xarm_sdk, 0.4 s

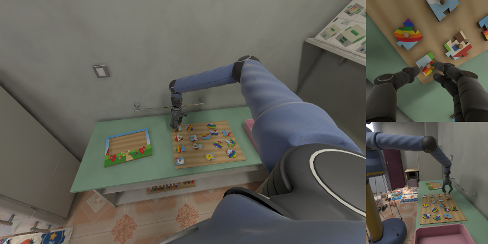R 833 -417 59, 1 0 -100, -50 87 -1, 32, tips 0 -28 177, 15 26 178, -15 26 178. Base. Head -31 45. Camera 128 -49 902, 60 -36 -71, -51 -86 0
arm.set_servo_cartesian([833.2, -416.8, 59.4, -179.7, 0.2, -149.9])
arm.set_gripper_position(177)
arm.move_thumb(0.0, -27.8, 176.5)
arm.move_index(15.2, 26.4, 178.4)
arm.move_middle(-15.2, 26.3, 178.3)
base.move(0.0, 0.0, 0.0)
head.move(-30.8, 45.0)

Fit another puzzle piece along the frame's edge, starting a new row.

arm.set_servo_cartesian([834.4, -415.5, 59.6, -179.7, 0.2, -149.9])
arm.move_thumb(0.0, -28.1, 176.3)
arm.move_index(15.2, 26.5, 177.6)
arm.move_middle(-15.2, 26.7, 178.4)
